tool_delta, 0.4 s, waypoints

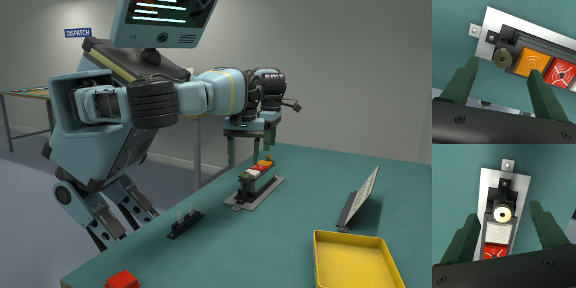R 78 298 865, -1 100 -1, -99 -1 14, 60. L 185 305 1046, 0 100 0, -42 0 -91, 60. Base. Camera 442, 0 28 96, 100 0 0

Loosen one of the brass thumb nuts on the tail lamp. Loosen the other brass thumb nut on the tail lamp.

R478489507501500505500 L500500500500500566500 B500500500
